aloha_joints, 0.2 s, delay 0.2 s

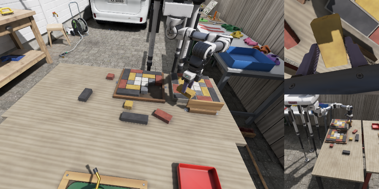R joints -57 93 82 99 85 97 90, 750 62 947, 0 -1 -100, -73 69 0, 49. Torso joints 616. Base. Camera 1338 -164 1405, -74 -3 -68, -9 99 6
[-0.992, 1.624, 1.427, 1.733, 1.486, 1.700, 1.575, 0.44, 0.616, 0.000, 0.000, 0.000]

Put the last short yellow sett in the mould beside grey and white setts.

[-0.944, 1.620, 1.408, 1.911, 1.457, 1.702, 1.662, 0.35, 0.615, 0.000, 0.000, 0.000]
